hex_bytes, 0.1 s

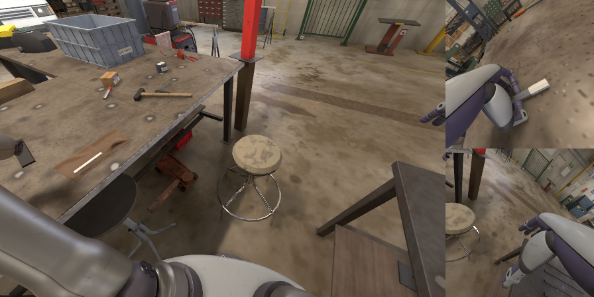R 454 224 242, 0 100 0, 50 0 86, 106, tips 16 -12 136, 28 115 137, 6 116 138, -18 116 134. L -723 506 173, 0 100 0, 42 0 91, 0, tips 17 -37 113, 24 -64 114, 5 -31 83, -11 -27 73. Camera 503, 0 74 67, 100 0 0

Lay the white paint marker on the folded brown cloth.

8008008008008008000008008008008008008008008008008008008007FF8007CA800800800FF18008008008008008008007F97EE800800800
